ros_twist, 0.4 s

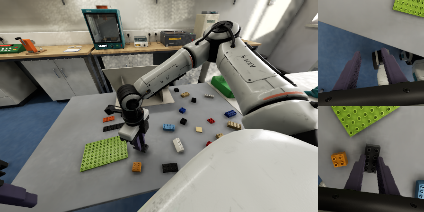R 377 -141 51, 0 0 -100, 51 -86 0, 25. L 361 188 153, 0 0 -100, 0 -100 0, 45. Base. Head -39 41. Camera 135 -53 491, 59 -47 -66, -63 -78 0

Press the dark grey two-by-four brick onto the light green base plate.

right_twist: {linear: {x: 0.119, y: 0.228, z: 0.025}, angular: {x: 0.00, y: 0.00, z: 1.33}}
right_gripper: {position: 0.000}
left_twist: {linear: {x: 0.000, y: 0.000, z: 0.000}, angular: {x: 0.00, y: 0.00, z: 0.00}}
left_gripper: {position: 0.045}
cmd_vel: {linear: {x: 0.000, y: 0.000}, angular: {z: 0.000}}
head: {pan: 0.00, tilt: 0.00}
